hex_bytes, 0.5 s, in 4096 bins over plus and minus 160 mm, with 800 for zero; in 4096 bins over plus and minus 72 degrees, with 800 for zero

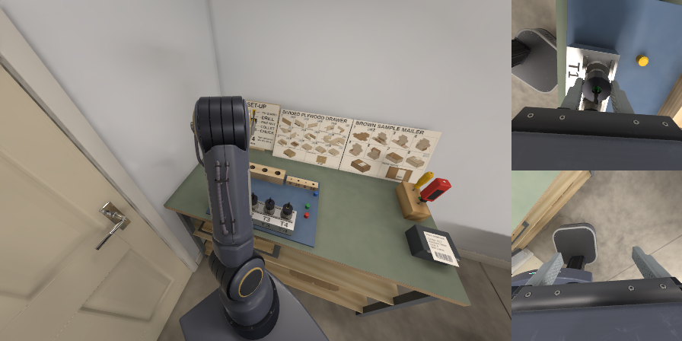R 503 401 -56, 0 100 0, 59 0 -80, 110. L -87 624 471, 0 100 0, 25 0 97, 41. Base. Head 54 45. Camera 1598, 0 71 71, 100 0 0

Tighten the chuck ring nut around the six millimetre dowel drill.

8007FC7FF8008008000007FC7F88037FD805EA1B71800800800800800
